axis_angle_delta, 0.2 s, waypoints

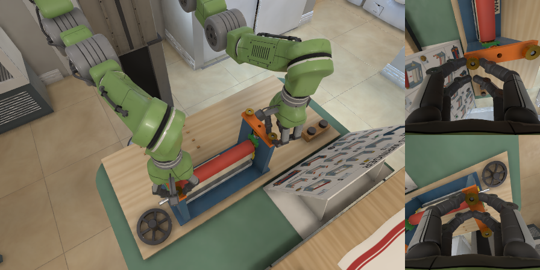R 613 -132 229, -1 0 -100, -33 -95 0, 18, tips 19 -18 146, 18 16 146, -18 6 142, -18 -6 142. L 630 179 231, 0 0 -100, -98 21 1, 20, tips 18 18 147, 18 -18 147, -18 -9 144, -18 9 144. Base. Camera 851 -181 800, -48 26 -83, 51 86 -3

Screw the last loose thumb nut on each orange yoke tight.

right position: 0.4 0.8 0.0; rotation: -0.01 -0.01 -1.00 28.0; gripper: 0.3; thumb: 0.0 1.1 -0.4; index: 0.0 -1.6 -0.6; middle: 0.0 -0.3 -0.1; ring: 0.0 0.3 -0.1
left position: 0.8 -0.3 0.0; rotation: 0.00 0.00 -1.00 28.5; gripper: 0.4; thumb: 0.0 -0.3 -0.1; index: 0.0 0.3 -0.1; middle: 0.0 -0.5 0.1; ring: 0.0 0.5 0.1
base: 0.0 -0.1 0.0
